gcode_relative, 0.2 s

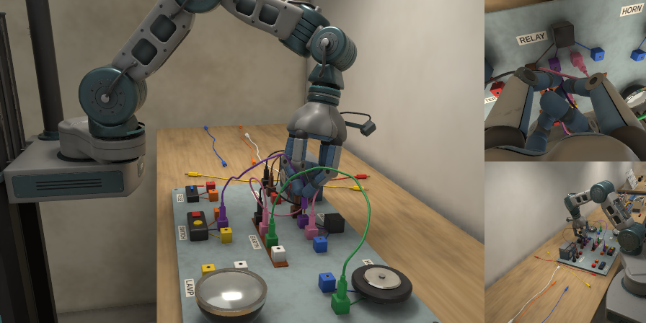R 490 -318 947, -24 -23 -94, -75 -57 33, 0, tips 0 -21 158, 8 0 156, 0 -23 109, -8 0 156. Base. Camera 250 -1026 1247, 16 93 -32, 99 -17 1

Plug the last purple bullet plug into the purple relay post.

G91 G1 X-1.0 Y-1.0 Z-5.2
